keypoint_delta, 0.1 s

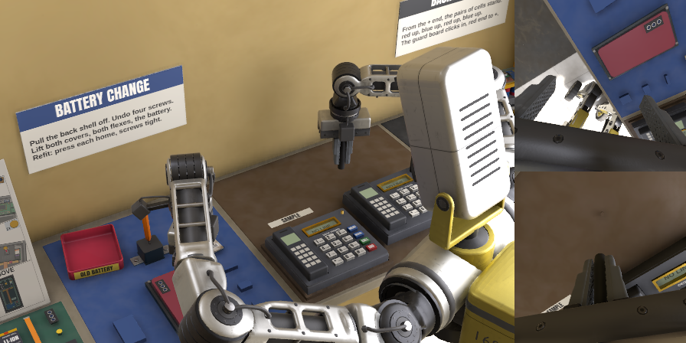R 177 1166 1595, 0 100 1, 100 0 9, 14. L -127 1049 1115, 0 100 0, 23 0 97, 110. Base. Camera 1235, -1 60 80, 100 1 0

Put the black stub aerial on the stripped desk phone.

R496485454517500492486500505 L500500500 B500500500
